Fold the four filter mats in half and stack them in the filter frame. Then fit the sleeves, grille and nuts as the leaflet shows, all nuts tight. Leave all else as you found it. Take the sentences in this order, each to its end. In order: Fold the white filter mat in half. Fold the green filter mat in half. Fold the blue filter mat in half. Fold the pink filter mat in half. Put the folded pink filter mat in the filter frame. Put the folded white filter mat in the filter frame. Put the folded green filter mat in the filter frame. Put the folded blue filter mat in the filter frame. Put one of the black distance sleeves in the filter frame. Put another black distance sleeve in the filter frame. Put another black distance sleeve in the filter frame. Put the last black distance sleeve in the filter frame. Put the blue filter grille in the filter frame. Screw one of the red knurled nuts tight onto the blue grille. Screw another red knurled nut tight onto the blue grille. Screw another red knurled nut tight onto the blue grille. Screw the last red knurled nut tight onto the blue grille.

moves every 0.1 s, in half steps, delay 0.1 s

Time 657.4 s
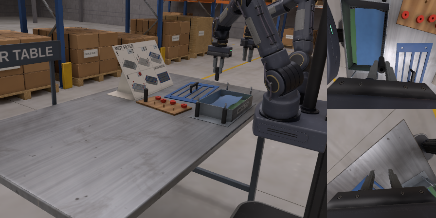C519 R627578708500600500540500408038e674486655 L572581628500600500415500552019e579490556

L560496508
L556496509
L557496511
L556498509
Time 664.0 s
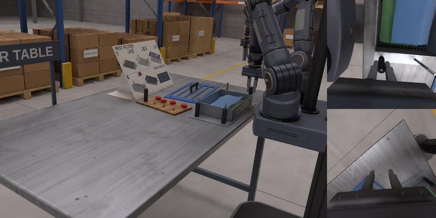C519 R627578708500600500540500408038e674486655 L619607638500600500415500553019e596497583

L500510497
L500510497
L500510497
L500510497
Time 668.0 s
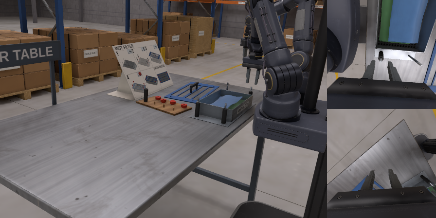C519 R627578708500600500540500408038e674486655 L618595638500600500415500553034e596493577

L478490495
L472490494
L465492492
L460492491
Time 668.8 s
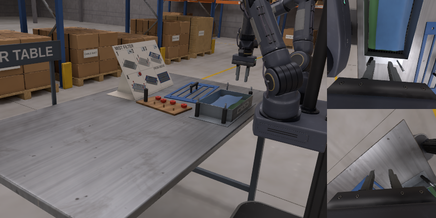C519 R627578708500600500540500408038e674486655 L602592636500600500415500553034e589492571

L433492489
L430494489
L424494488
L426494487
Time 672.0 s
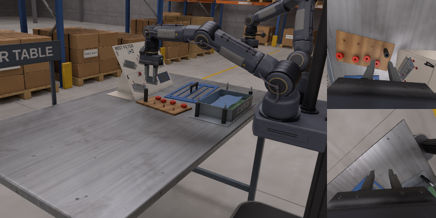C519 R627578708500600500540500408038e675486655 L487594622500600500415500553034e547530570

L482508496
L486508496
L492508496
L496510498
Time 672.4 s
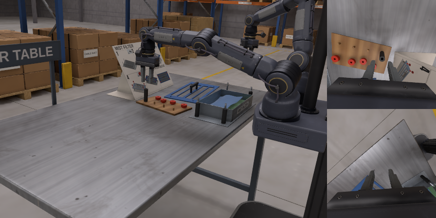C519 R627578708500600500540500408038e675486655 L483596621500600500415500552034e545538573

L500516497
L500522497
L502526496
L503532498
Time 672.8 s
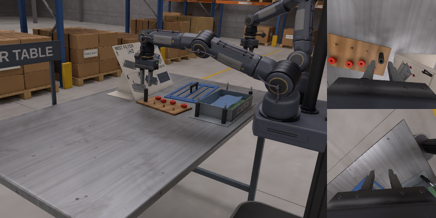C519 R627578708500600500540500408038e675486655 L482600621500600500415500553034e545540573

L502534499
L502536499
L502534496
L502530496
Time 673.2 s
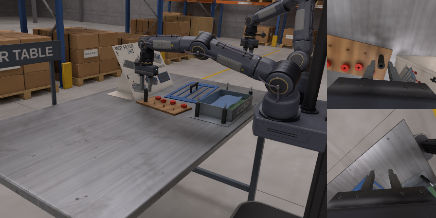C519 R627578708500600500540500408038e675486655 L482608621500600500415500553034e544541573

L503516498
L502504499
hold
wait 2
L502498499500500500475
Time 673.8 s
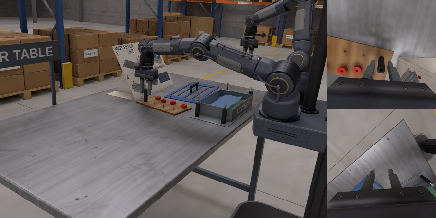C519 R627578708500600500540500408038e675486655 L482611621500600500415500553034e544543572

hold
hold
hold
hold
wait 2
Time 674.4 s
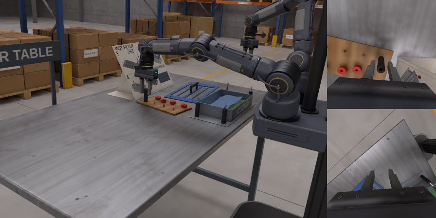C519 R627578708500600500540500408038e675486655 L482611621500600500415500553034e544543573

hold
hold
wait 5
L502484496
L502470496
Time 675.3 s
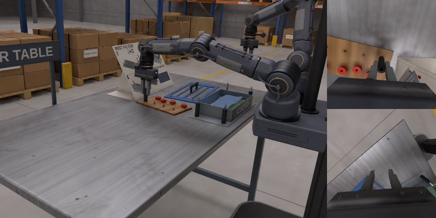C519 R627578708500600500540500408038e675486655 L482611621500600500415500553019e544543573

L502460496
L503460498
L503460498
L502458496
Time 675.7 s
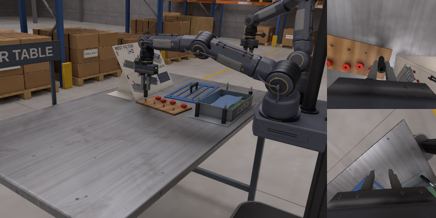C519 R627578708500600500540500408038e675486655 L482604621500600500415500553019e544540573

L503460495
L505460496
L505466496
L506472498
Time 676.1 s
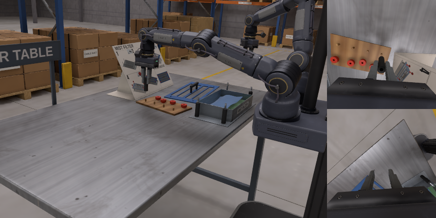C519 R627578708500600500540500408038e675486655 L483596621500600500415500553019e545538573

L514476499
L522476503
L533476507
L546478510
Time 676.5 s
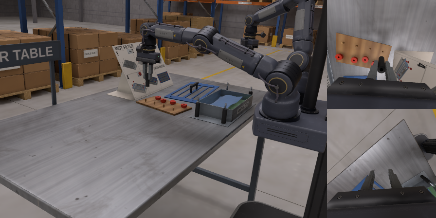C519 R627578708500600500540500408038e675486655 L485591621500600500415500553019e547534572

L554480513
L561480516
L568482518
L573482521
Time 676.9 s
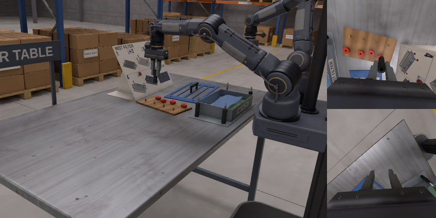C519 R627578708500600500540500408038e675486655 L495587624500600500415500552019e551522568

L576486522
L573488521
L568490518
L565492518
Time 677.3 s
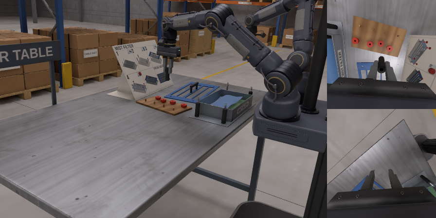C519 R627578708500600500540500408038e674486655 L510584629500600500415500553019e556513566

L562492517
L561494516
L562494517
L562494517
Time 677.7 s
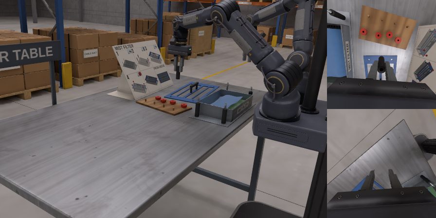C519 R627578708500600500540500408038e674486655 L523582633500600500415500553019e561507566

L561494516
L561494516
L561496516
L562494517
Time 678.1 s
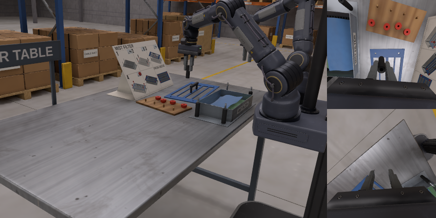C519 R627578708500600500540500408038e674486655 L536582637500600500415500553019e566503567

L562496517
L561496516
L559496517
L559496517
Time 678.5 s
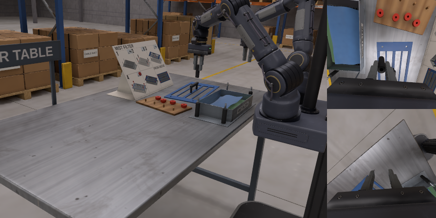C519 R627578708500600500540500408038e674486655 L549581641500600500415500552019e571501569

L557496514
L557496514
L555496515
L552498515
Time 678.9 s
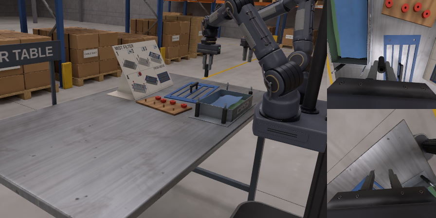C519 R627578708500600500540500408038e674486655 L561580645500600500415500553019e575499571

L551498513
L550498512
L550498512
L547498511
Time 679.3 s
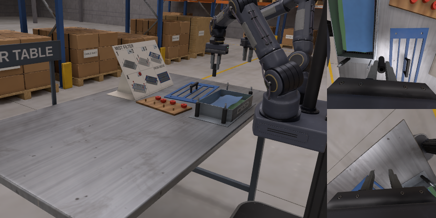C519 R627578708500600500540500408038e674486655 L572580648500600500415500552019e579498574

L543496512
L541496511
L540498509
L537500509
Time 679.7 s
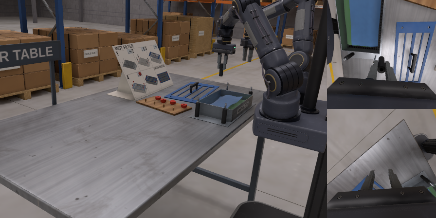C519 R627578708500600500540500408038e674486655 L581580651500600500415500553019e583498576

L537498509
L535498508
L531498506
L527498505
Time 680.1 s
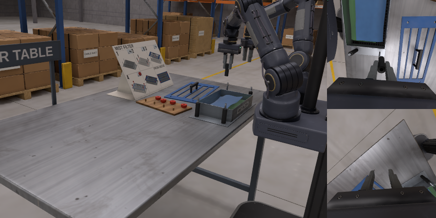C519 R627578708500600500540500408038e674486655 L588580654500600500415500553019e586498579

L517498502
hold
hold
hold
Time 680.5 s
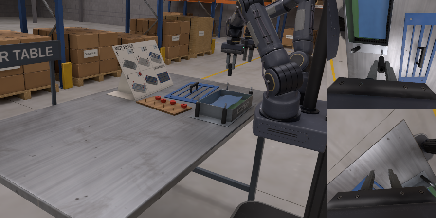C519 R627578708500600500540500408038e674486655 L592580655500600500415500553019e588498580

hold
L499508498
L499518498
L497526500
L497526500
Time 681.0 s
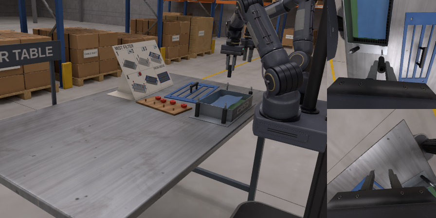C519 R627578708500600500540500408038e674486655 L592583655500600500415500553019e587498581

L497524500
L499522498
L499514498
hold
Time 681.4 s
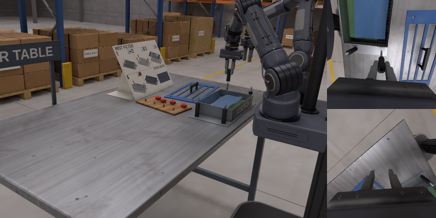C519 R627578708500600500540500408038e674486655 L591588656500600500415500553019e587500583

hold
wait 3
L502502496
L502508496
L502510496
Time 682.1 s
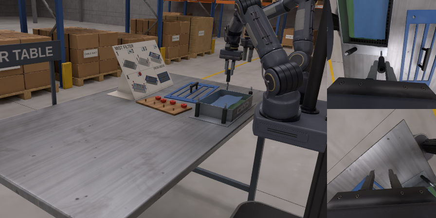C519 R627578708500600500540500408038e674486655 L591589655500600500415500553019e586500583

L502510499
L502510499
L500512497
L500510497
